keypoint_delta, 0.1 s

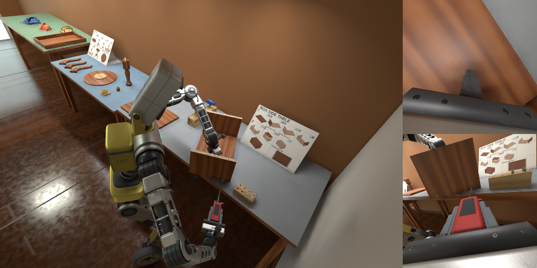R 178 1026 553, 22 -1 98, 98 -1 -22, 42. L 197 1008 927, 28 95 15, 45 1 -89, 0. Base. Camera 1780, 6 66 75, 100 -9 0

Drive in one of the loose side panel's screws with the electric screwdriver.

R513501510506500497487500503 L498519498496502495496502495
